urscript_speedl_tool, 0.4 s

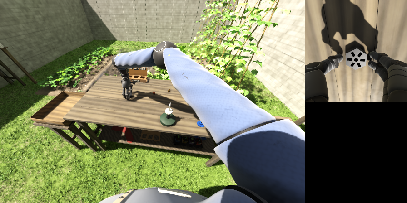R -236 658 780, 0 100 1, -22 1 -98, 76, tips 0 -50 176, 15 48 178, -15 48 178. Base. Camera 1509, 0 70 72, 100 0 0

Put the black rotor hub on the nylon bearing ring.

speedl(in_tool([0.000, 0.000, 0.000, 0.00, 0.00, 0.00]), a=5)
rq_move(139)
set_thumb([0.000, 0.014, 0.000])
set_index([0.000, -0.013, 0.000])
set_middle([0.000, -0.013, 0.000])
set_base([0.000, 0.000, 0.000])
